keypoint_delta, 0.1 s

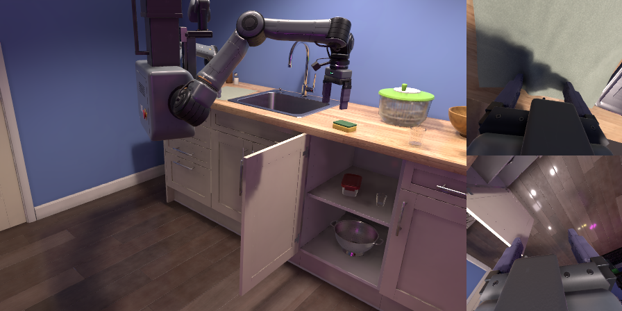R 375 311 1330, 0 100 0, 38 0 -93, 94. L -118 508 2322, 6 99 10, 86 0 -51, 84. Base. Camera 1433, 1 37 93, 100 -2 0

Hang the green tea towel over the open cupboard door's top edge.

R500500499 L499503499491500503510500496
